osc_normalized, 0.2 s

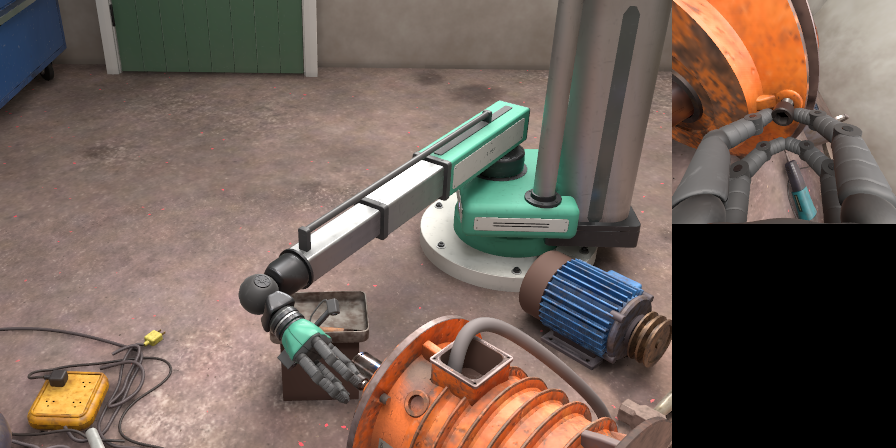R 393 911 271, -70 65 -29, 29 63 72, 18, tips 19 -18 146, 18 16 146, -18 6 143, -18 -4 143. Camera 349 1907 1184, 6 -86 -51, -100 -6 -1

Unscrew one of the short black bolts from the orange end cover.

[0.002, 0.026, 0.039, 0.478, -0.395, 0.172, 0.95, 0.001, 0.010, -0.002, 0.000, 0.000, 0.000, 0.000, 0.001, 0.007, 0.000, 0.006, 0.004]
